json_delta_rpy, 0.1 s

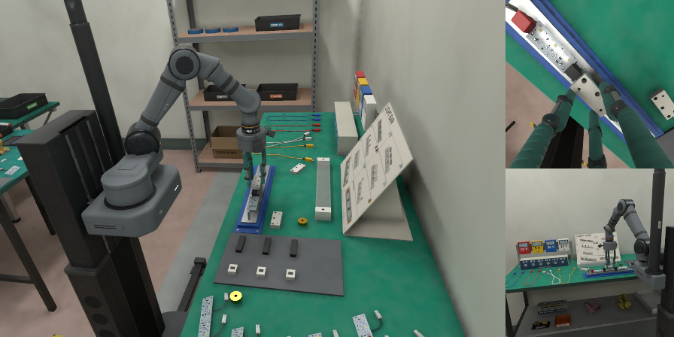R 388 275 71, 0 0 -100, 100 0 0, 45. Base. Camera 599 -778 734, -17 85 -50, 98 16 -7

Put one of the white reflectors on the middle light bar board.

{"arm": {"position": {"x": -0.4, "y": 0.4, "z": -1.4}, "grip": 0.28}}
